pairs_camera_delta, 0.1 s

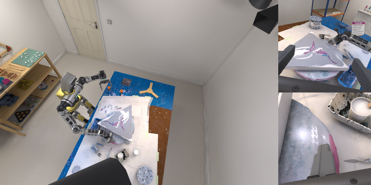R -301 598 1522, 54 65 54, -22 73 -65, 0. L -398 -57 1530, 33 92 -23, -92 27 -27, 110. Base. Camera 2489, 7 -55 -83

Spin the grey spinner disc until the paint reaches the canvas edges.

R: position x=+9 y=+2 z=+6 rotation rx=-0.1 ry=+0.6 rz=-0.7 grip=+1 | L: position x=+1 y=+1 z=+0 rotation rx=+0.0 ry=+0.0 rz=+0.1 | base forward=+0 left=+0 turn_left=+0.0
